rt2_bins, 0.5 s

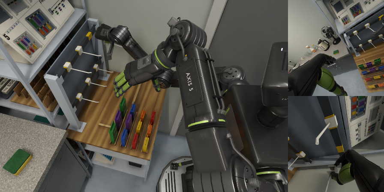R 606 -537 385, -3 -63 -78, 93 -29 20, 7, tips 15 30 124, 15 61 125, 7 44 63, -10 42 56, -22 41 51. L 422 -67 583, 0 0 -100, -100 0 0, 96, tips 15 12 123, 21 -106 124, 4 -106 125, -13 -107 122, -28 -104 102. Base. Camera 418 304 1044, -2 -59 -80, -100 -2 4

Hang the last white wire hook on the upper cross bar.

0 180 137 186 141 130 142 255 128 128 128 128 128 128 128 128 128 128 128 128 128 128 128 128 128 128 128 128 128 0 128 128 128 128 128 128 128 128 128 128 128 128 128 128 128 128 128 128
